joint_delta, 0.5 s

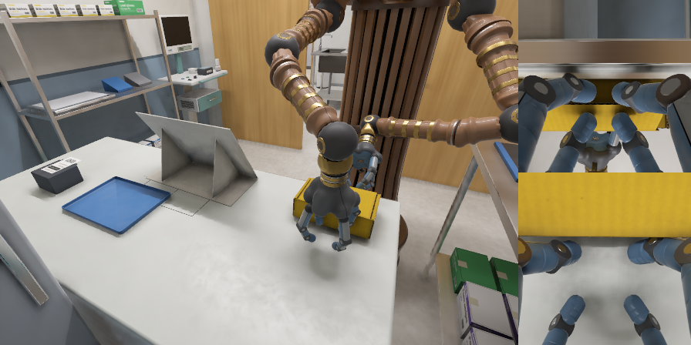R joints 6 80 -105 53 95 -76 1, 792 10 38, -10 -1 -99, 69 72 -7, 70, tips 0 -45 179, 44 0 179, 0 44 179, -45 0 179. L joints 32 58 -133 124 -19 -104 64, 542 29 37, 88 2 -47, -34 70 -63, 30, tips 0 24 179, 26 0 179, 0 -25 179, -25 0 179. Torso joints 372. Base. Camera 1330 117 549, -74 -43 -52, -48 87 -4

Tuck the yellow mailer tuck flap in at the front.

R495494500489496504493499i502498500m500500500r500500500 L501501504499504502498501t500498500i497500500m501501501r502501500 B500500500
